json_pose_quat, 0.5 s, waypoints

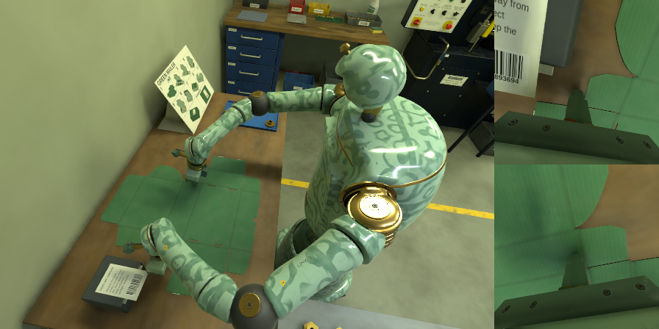R 594 -10 818, 14 -1 -99, 1 -100 1, 0. L 592 314 817, 13 -1 -99, 0 -100 1, 0. Base. Camera 345 560 1609, 6 -67 -74, -98 -16 7
{"right": {"position": [0.594, -0.010, 0.818], "rotation": [0.004, 0.998, 0.005, 0.068], "gripper": 0.000}, "left": {"position": [0.592, 0.314, 0.817], "rotation": [0.004, 0.998, 0.001, 0.064], "gripper": 0.000}, "base": [0.000, 0.000, 0.000]}

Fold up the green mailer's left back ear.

{"right": {"position": [0.595, -0.009, 0.810], "rotation": [0.003, 0.998, 0.004, 0.070]}, "left": {"position": [0.592, 0.314, 0.808], "rotation": [0.004, 0.998, 0.001, 0.065]}}
